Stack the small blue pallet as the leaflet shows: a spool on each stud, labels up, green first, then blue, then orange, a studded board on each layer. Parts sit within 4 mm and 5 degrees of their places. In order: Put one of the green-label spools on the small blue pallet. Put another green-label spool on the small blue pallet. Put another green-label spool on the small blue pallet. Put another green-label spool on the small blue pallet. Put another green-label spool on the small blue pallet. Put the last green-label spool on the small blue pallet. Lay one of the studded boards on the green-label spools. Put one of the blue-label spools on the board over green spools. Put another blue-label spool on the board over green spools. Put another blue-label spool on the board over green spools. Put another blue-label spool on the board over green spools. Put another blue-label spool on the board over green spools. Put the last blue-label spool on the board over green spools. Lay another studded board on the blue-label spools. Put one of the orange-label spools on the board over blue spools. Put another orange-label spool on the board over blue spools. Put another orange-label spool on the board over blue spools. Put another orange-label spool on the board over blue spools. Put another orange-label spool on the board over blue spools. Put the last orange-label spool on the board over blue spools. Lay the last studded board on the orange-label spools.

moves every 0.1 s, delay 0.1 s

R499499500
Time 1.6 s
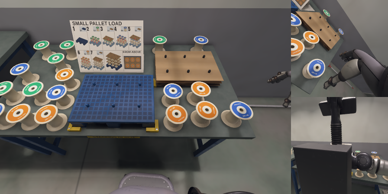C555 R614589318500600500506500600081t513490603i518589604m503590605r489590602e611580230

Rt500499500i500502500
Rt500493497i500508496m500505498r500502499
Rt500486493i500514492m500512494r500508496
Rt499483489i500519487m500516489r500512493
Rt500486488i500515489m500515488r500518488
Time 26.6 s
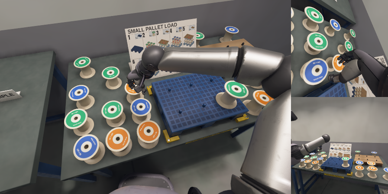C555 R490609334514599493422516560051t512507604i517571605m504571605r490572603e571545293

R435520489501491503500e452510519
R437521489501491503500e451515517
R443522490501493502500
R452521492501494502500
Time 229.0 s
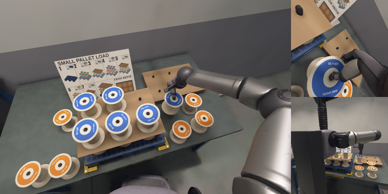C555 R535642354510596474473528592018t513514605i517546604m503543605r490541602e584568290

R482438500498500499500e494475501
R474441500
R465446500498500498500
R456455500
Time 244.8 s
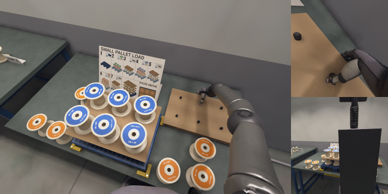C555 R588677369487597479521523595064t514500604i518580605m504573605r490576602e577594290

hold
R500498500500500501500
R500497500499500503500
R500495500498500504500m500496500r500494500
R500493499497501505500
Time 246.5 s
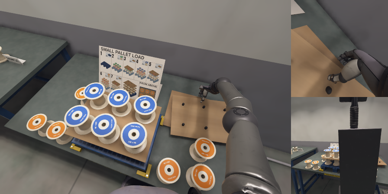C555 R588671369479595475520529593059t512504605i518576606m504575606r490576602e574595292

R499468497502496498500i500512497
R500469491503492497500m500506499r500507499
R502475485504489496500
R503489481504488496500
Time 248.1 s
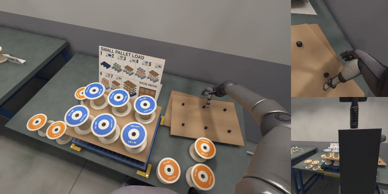C555 R591667361490597479505522597081t512487602i518592603m504592604r490592601e591583282

R499521500
R499519499
R499514499
R499509499
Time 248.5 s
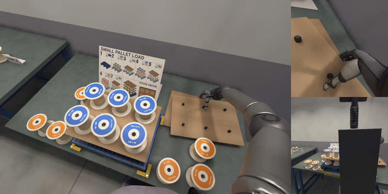C555 R591675361490597479504522597081t512487602i518592603m504592604r490592601e588589284

R499504500
hold
hold
hold
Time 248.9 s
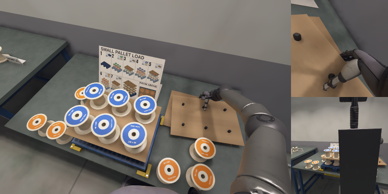C555 R591677362490597479505522598081t512487602i518592603m504592604r490592601e586591285

R499498499
R499497499
R500498499
R500500499
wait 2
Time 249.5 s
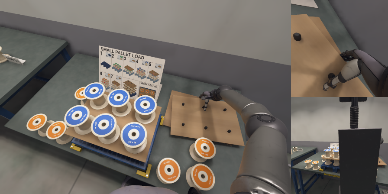C555 R591676362490597479505522598081t512487602i518592603m504592604r490592601e586591285

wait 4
R499499499
hold
hold
Rt500510502i500492502m500491501r500492501
Rt500513502i500489502m500488501r500488501
Rr500488501
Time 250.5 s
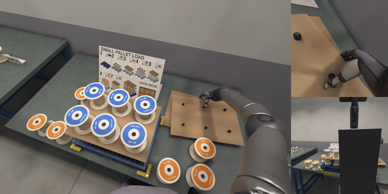C555 R591677361490597479504522598081t512492604i518587604m504587605r490587602e586591285

Rt500509500i500490500m500487500r500488500
Rt500503501i500497501m500499500r500494500
Rt500514501i500491501m500499500
R499499499t501528500i500485502m500498500r500498500
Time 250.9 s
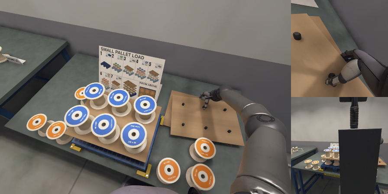C555 R591677361490597479505522598070t513497604i518581605m504577605r490576602e586591285

Rt502537497i500479501m500493500r500496500
Rt502534497
Rt502535496i499476500m500494500r500495500
hold
Rr500494500
hold
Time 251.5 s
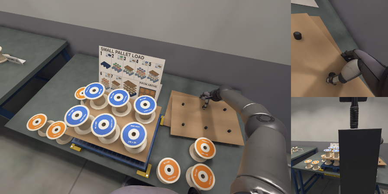C555 R591677361490597478504522597064t513501604i517581605m504574605r489576602e586591285

hold
R499498500500500501500
R500497500499500502500
R500495500497501503500
R500494500496501504500
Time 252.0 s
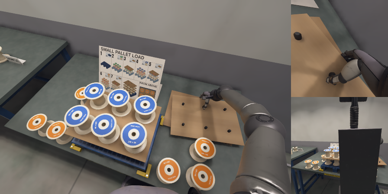C555 R591676361488597477504523597064t513501604i517581605m504573605r489575602e586591285

R500492499496501504500
R500491499497501503500
R499491499498501502500t501534496r501495500
hold
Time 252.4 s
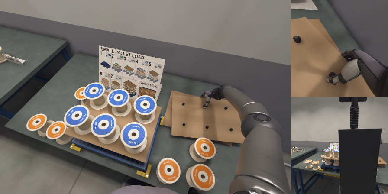C555 R591674361484595474504527596063t512501604i517580605m504573605r489574602e584592286

R499496499
hold
hold
hold
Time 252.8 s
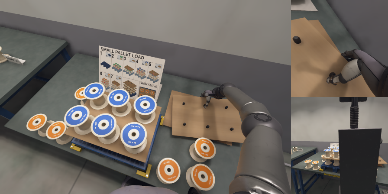C555 R591674361483595474504527596063t512501604i517580605m504573605r490574602e584591286

R499497498498500500500
R499495498
R499492499499500501500
R499486499499500502500
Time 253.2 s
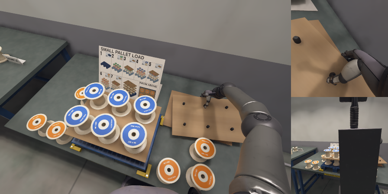C555 R591673361483595473504528596063t512501604i517580605m504573605r490574602e584591286

R499479499499500503500
R499475499499500503500t503534496r500495500e510490494
R498476499
R499482499499500502500
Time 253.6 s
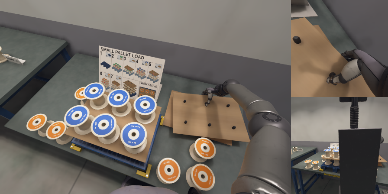C555 R591667361480594473503528596063t512501604i517580605m504573605r490574602e587588285

R499489499
hold
hold
hold
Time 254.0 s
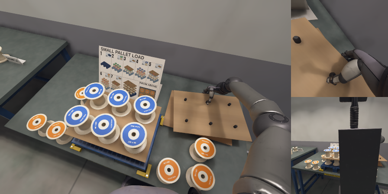C555 R591664361479594473503529596063t512501604i517580605m504573605r490574602e589586284

R499489498
R498478498
R497463499
R495451498499501500500
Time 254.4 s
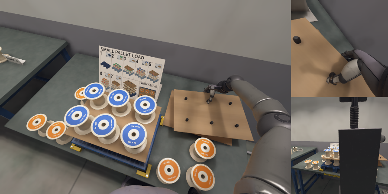C555 R591660361479594473503529596063t512501604i517580605m504573605r490574602e590584283

R490441497499502500500t504534496m500497499r500495501
R485436496
R478435495499502500500e512471485
R472437494499502500500
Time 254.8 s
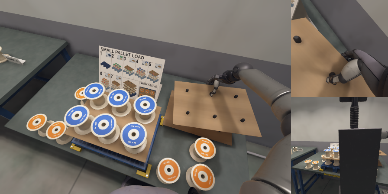C555 R587639361478594473505528596063t513501605i517580605m504573605r489574602e596573279

R465440493499502500500
R460444493499502500500
R453450492498503500500
R448457490
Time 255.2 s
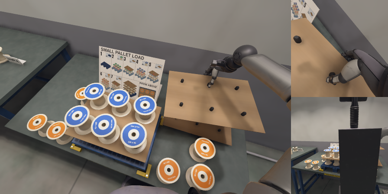C555 R575619359478594474508528596063t513501605i517580605m504572605r489574602e598564275

R442463489499503500500
R439468489e491485506
R437474489499503500500
R436479489
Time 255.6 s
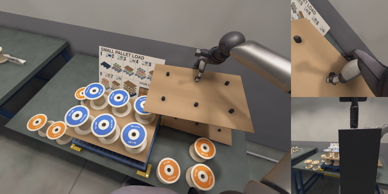C555 R555606355477594475511528595063t513501605i517580605m504572605r489573602e596556276

R434484488499503501500
R433488488e478486518
R433492487499503501500e474488521
R433496488t501534496i500477500r500496500e470489522
